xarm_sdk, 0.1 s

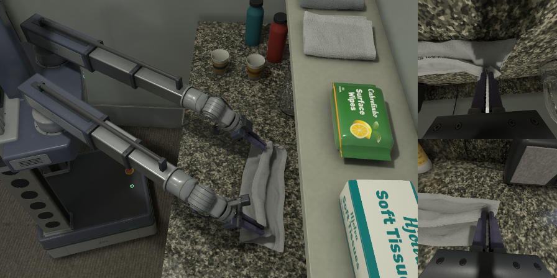R 619 -723 68, 67 -26 -70, -35 -94 0, 4. L 729 -430 67, 66 -28 -70, 39 92 0, 4. Camera 364 -1160 1174, 14 58 -80, 97 -25 -1
right.set_servo_cartesian([618.5, -723.2, 67.5, 179.7, -46.0, -20.3])
right.set_gripper_position(44)
left.set_servo_cartesian([728.6, -430.2, 66.8, -179.8, 45.6, 157.1])
left.set_gripper_position(46)

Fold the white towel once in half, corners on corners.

right.set_servo_cartesian([635.8, -730.8, 52.4, 179.7, -41.0, -19.9])
right.set_gripper_position(57)
left.set_servo_cartesian([743.3, -438.0, 51.8, -179.9, 40.5, 157.7])
left.set_gripper_position(59)
